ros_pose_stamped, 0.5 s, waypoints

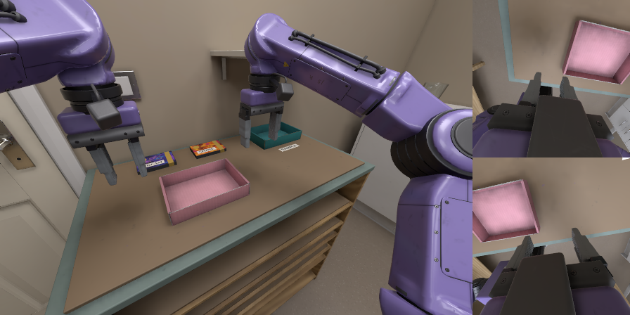R 483 -259 161, 0 0 -100, 9 -100 0, 80. L 453 47 162, 0 0 -100, 9 -100 0, 40. Base. Camera 132 -36 353, 78 -34 -52, -40 -91 0
right_pose: {position: {x: 0.4832, y: -0.2591, z: 0.1607}, orientation: {x: 0.999, y: 0.045, z: 0.000, w: 0.000}}
right_gripper: {position: 0.0798}
left_pose: {position: {x: 0.4527, y: 0.0469, z: 0.1615}, orientation: {x: -0.999, y: -0.044, z: -0.001, w: 0.000}}
left_gripper: {position: 0.0401}
base: {forward: 0.0000, left: 0.0000, turn_left: 0.000}

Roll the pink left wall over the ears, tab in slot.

finished: true
